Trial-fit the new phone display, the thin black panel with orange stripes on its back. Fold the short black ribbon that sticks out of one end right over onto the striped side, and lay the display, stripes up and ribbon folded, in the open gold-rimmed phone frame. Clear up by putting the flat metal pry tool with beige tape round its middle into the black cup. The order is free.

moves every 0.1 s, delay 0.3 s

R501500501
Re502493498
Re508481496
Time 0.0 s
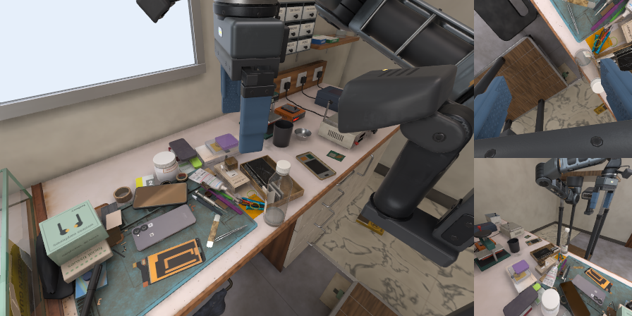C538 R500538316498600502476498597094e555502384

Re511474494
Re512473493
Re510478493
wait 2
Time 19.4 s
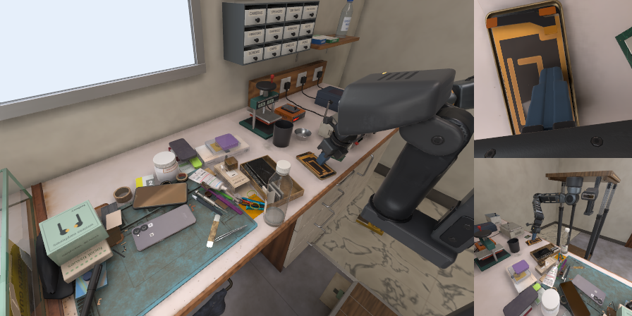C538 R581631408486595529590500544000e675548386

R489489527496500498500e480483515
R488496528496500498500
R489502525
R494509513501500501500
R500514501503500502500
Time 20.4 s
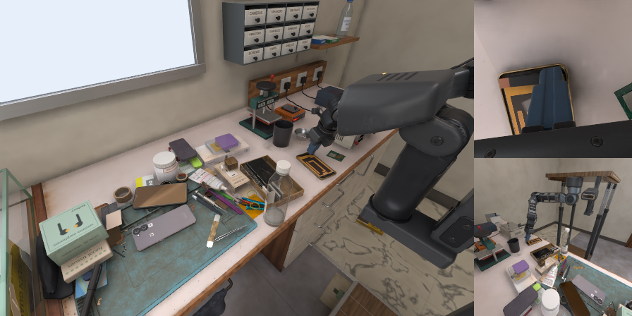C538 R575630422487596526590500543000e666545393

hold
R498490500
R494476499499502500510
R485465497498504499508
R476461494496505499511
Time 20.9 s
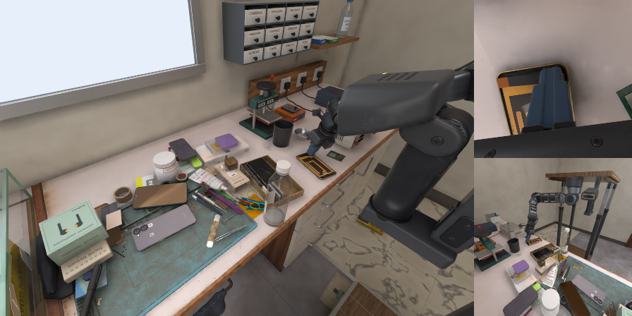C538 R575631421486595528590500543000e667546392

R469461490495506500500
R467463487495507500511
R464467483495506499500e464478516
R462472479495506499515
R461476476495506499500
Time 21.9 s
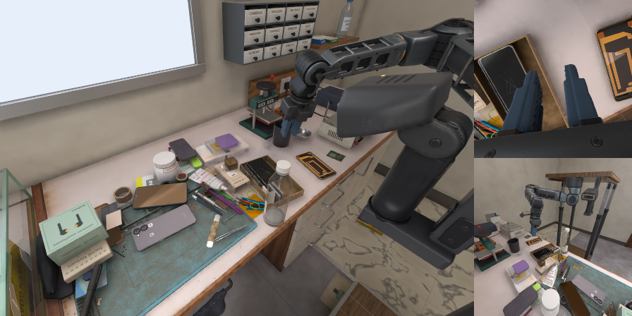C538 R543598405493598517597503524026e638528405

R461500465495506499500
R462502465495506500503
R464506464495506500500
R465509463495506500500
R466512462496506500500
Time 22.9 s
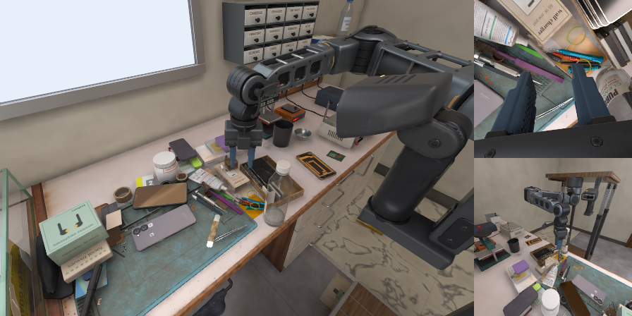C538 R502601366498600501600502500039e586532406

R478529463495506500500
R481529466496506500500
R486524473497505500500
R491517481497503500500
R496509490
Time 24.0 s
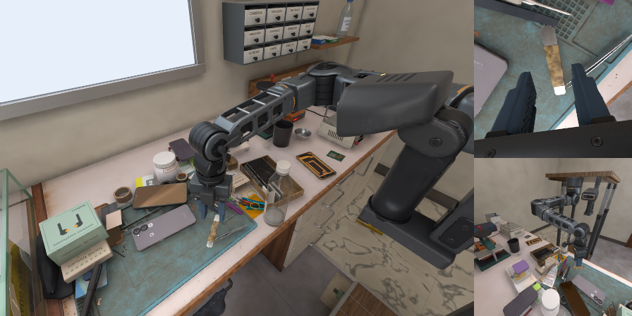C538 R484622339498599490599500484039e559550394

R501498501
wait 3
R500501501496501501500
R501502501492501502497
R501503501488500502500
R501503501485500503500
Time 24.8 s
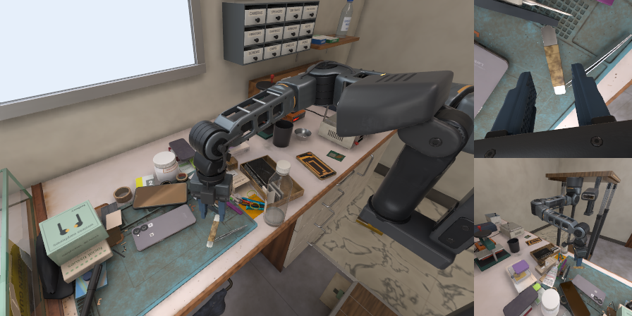C538 R484621339498599490599500484039e560549394

R501503501484500503500
R501503502484500503500
R502506502485500502495
R502509501487500502500
R501514500492500501500
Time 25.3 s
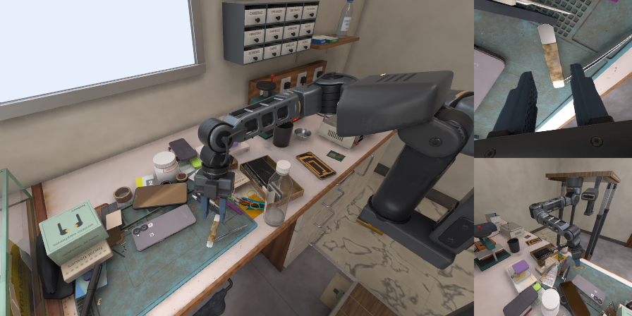C538 R484623339494594468598500483036e568559397

R500519501
R500517501
R501511501
hold
R501503500500500500495
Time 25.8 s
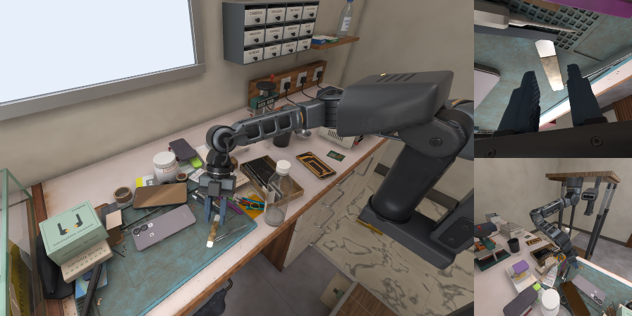C538 R485629339492587451598499483031e574570397

hold
hold
hold
R500503500500500501495
hold
R499503501500500501495
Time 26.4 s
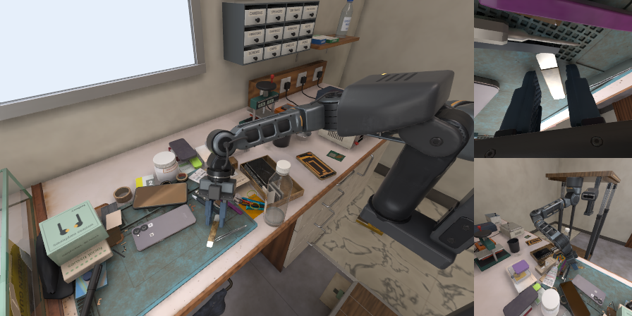C538 R485632339492587451598499483027e574571397

hold
R498503501501500501495
hold
R500503500500500501495
hold
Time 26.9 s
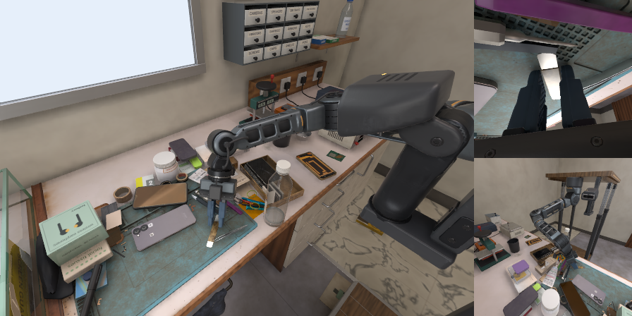C538 R485632339492586450599499483019e575572397

hold
hold
R496497501
R493489502501500500500
R498475506503498501500
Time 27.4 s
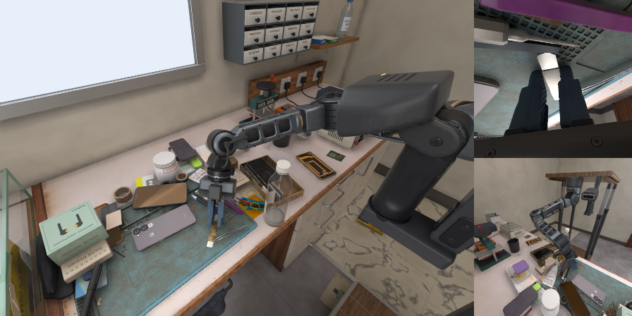C538 R485632339492586450599500483017e575571397

R505463512506495502500
R511457521510492503500
R515457528513490504500e510464512
R518459534514489504500
R520463538514489504500
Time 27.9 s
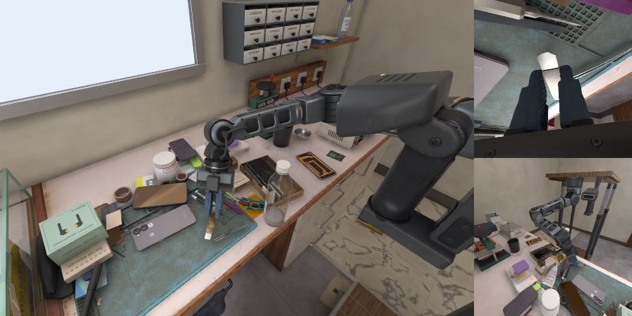C538 R484622342492589455599502486017e574564399

R521466540514489504500
R522470542514489504500
R523473545514489504500
R524476547514489504500
R524479548515488504500
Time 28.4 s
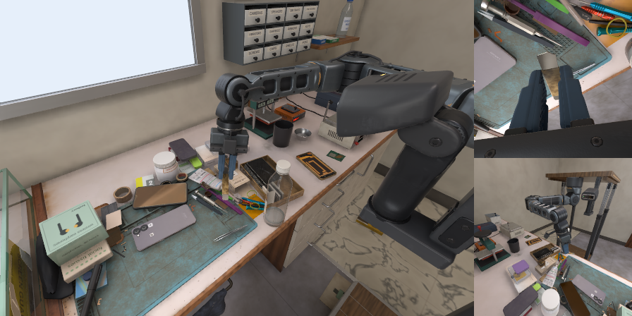C538 R494601360491597477599511508017e583545405

R525482549515488504500
R525485549514489504500
R526487550514490504500e538490501
R526490550514489504500e541495500
R526494551515489504500
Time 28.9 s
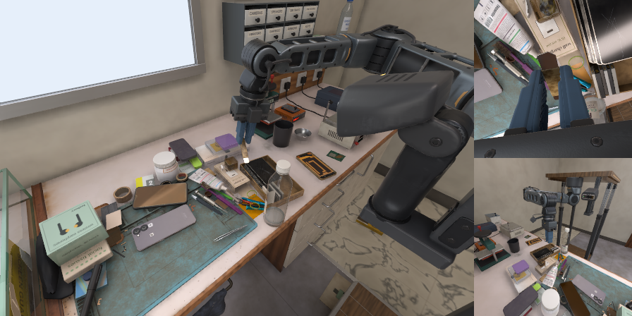C538 R506589385485599501594513533017e602531408

R526498551515489504500
R525501551514489505500
R525506550514489505500
R524510547514490504500
R519510537511492503500
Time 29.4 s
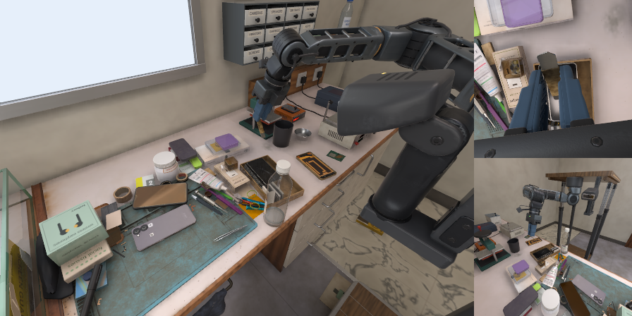C538 R520584412476594523584508554017e624528408

R513509526508494503500
R507506514505496502500
hold
hold
R500500501
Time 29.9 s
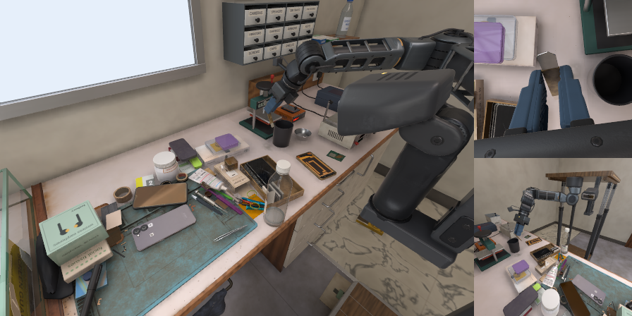C538 R531589433464586537573501569017e641534404

R502500503
R509500509
R517500517
R524500525
R527502528
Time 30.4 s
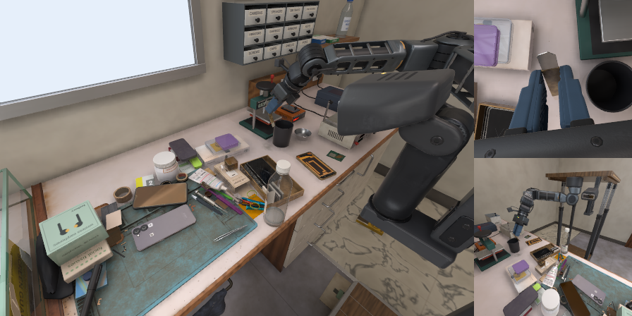C538 R532589435463585538572500570017e643535404

R526510526
R522519519
R514528510
R507533503
R503533499
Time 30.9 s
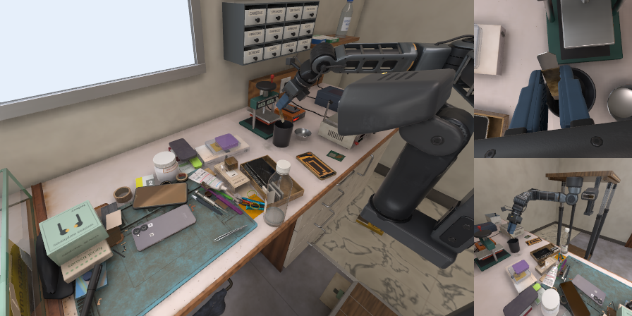C538 R544592447463585538572500570017e652537401

R502529499
R502525499
R501521500
R501517500
R501515500500500500510
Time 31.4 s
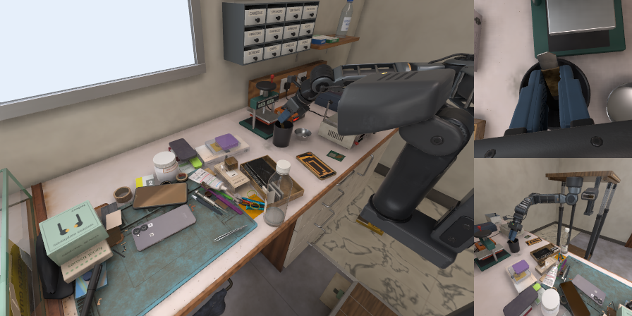C538 R547608448463585538572500570017e654547399

R501510500500500500507
hold
hold
hold
hold
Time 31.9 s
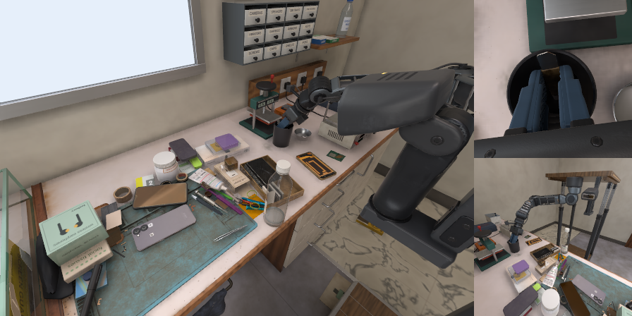C538 R548616448463585538572500570019e654553399

hold
hold
R501500501
R501498500
R503489498
R505478496500500500504
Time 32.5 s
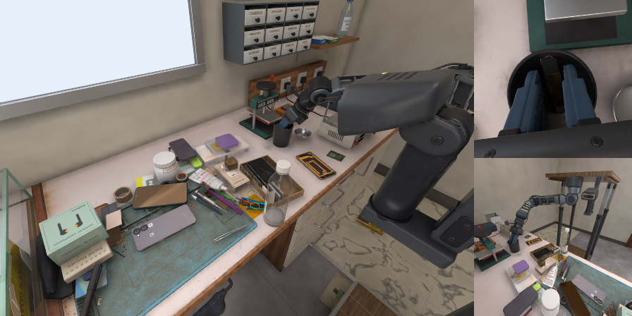C538 R548616448463585538572500570024e654553399

R507466495e507475499
R507460494498500499531e507469499
R508459492494500495500
R508463489491500491539
R506471490491500491500
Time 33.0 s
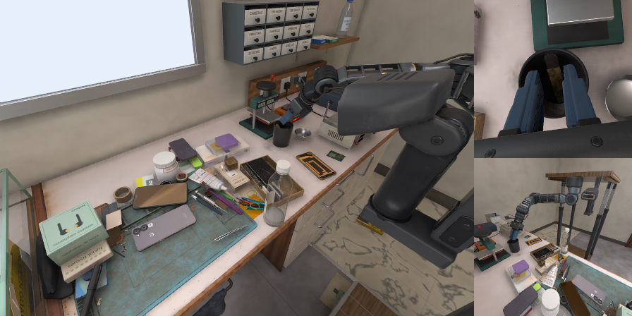C538 R550604446463585538572500570026e657547398

R504482493493500493500
R502492497
R501498499498500499500
hold
R500500501
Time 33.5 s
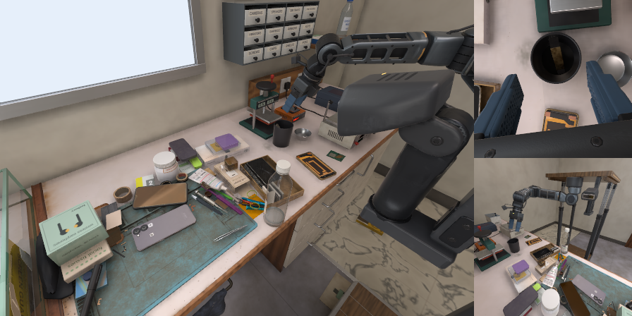C538 R553589441474593527572500570070e654530399

hold
hold
hold
R500501501
hold
R501501501
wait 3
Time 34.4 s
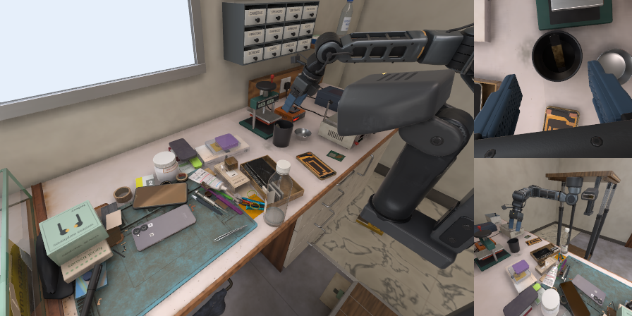C538 R553589440474593526572500570070e654529399

hold
hold
hold
hold
hold
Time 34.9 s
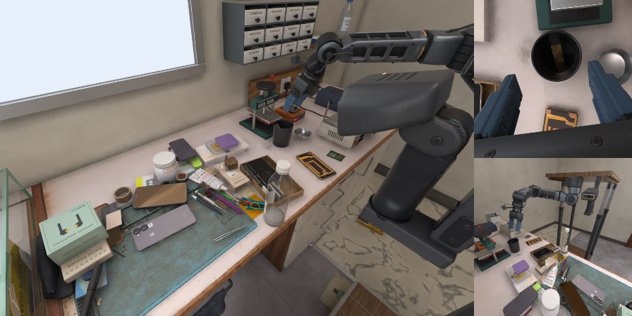C538 R553589440474593526572500570070e654529399

hold
hold
hold
hold
hold
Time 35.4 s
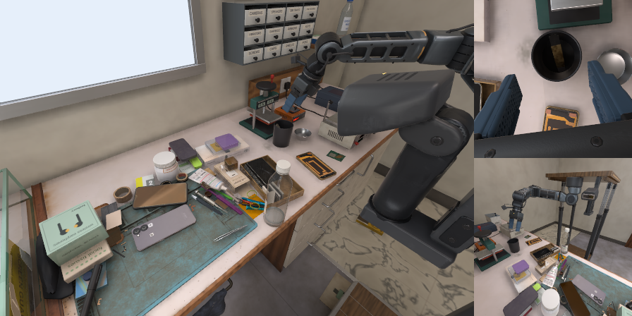C538 R553589440474593526572500570070e654529399

done
